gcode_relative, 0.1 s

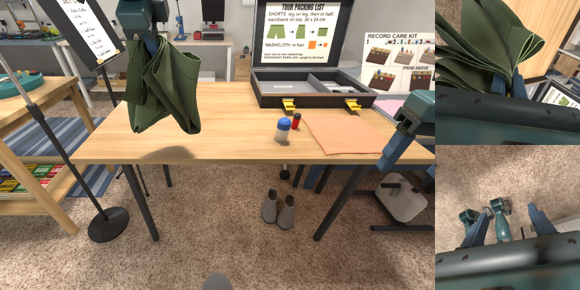R 340 -320 965, 0 1 -100, -18 -98 -1, 68. L 571 133 1091, 50 0 -87, 87 -1 50, 8. Base. Head 0 38. Camera 116 0 1187, 79 0 -62, 0 -100 0

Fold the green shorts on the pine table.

T2 G91 G1 X0.0 Y0.0 Z0.0 A0.0 B0.0 C0.0 S4.1
